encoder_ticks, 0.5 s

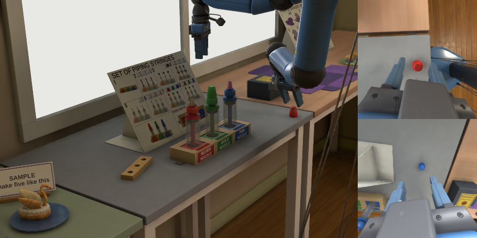R joints -12 56 40 0 -96 -6, 706 -88 1077, -1 0 -100, 30 -96 0, 54. L joints -45 9 87 22 -82 -59, 348 -170 921, -10 -43 -90, -97 23 0, 53. Torso joints 817. Base. Camera -553 1668 1554, 59 -74 -33, -79 -61 -3
1917,2682,2501,2049,957,1983,54,1534,2146,3037,2298,1118,1381,53,817,0,0,2048

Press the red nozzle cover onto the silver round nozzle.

1917,2682,2502,2048,957,1984,54,1534,2141,3010,2301,1147,1369,53,817,0,0,2048
